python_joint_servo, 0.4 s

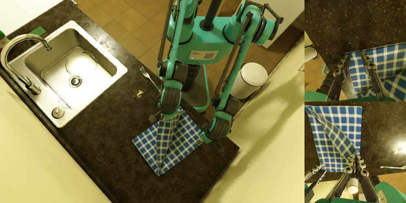R joints 12 30 119 0 90 54, 587 -297 299, 0 1 -100, -92 -40 0, 2. L joints -23 58 116 0 90 61, 672 -92 195, 0 1 -100, 61 -79 -1, 35. Torso joints 203. Camera 857 -402 1220, -36 5 -93, 2 100 4
right.servo_j([0.214, 0.528, 2.072, 0.008, 1.568, 0.942])
right.gripper.move(0.002)
left.servo_j([-0.401, 1.012, 2.026, -0.005, 1.570, 1.059])
left.gripper.move(0.035)
torso.move(0.203)

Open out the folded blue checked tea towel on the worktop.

right.servo_j([0.213, 0.532, 2.072, 0.008, 1.569, 0.945])
right.gripper.move(0.000)
left.servo_j([-0.401, 1.018, 2.034, -0.006, 1.572, 1.060])
